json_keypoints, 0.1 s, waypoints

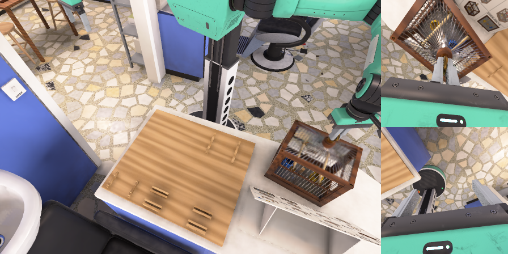R 475 -347 468, 0 0 -100, 0 -100 0, 110. L 235 690 327, 0 0 -100, 68 -74 0, 6. Base. Camera 840 585 930, -44 -39 -81, -65 76 -2
{"right": {"points": [475.9, -347.1, 588.3, 475.5, -282.2, 468.2, 475.4, -412.2, 468.4]}, "left": {"points": [234.0, 689.1, 446.5, 243.5, 679.9, 326.5, 225.6, 699.4, 326.6]}, "base": [0.0, 0.0, 0.000]}

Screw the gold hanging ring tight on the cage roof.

{"right": {"points": [475.2, -347.9, 588.3, 475.0, -282.9, 468.3, 474.9, -412.9, 468.3]}, "left": {"points": [233.2, 689.9, 447.9, 234.1, 680.0, 327.9, 233.2, 699.9, 327.9]}, "base": [-0.3, 0.0, 0.000]}
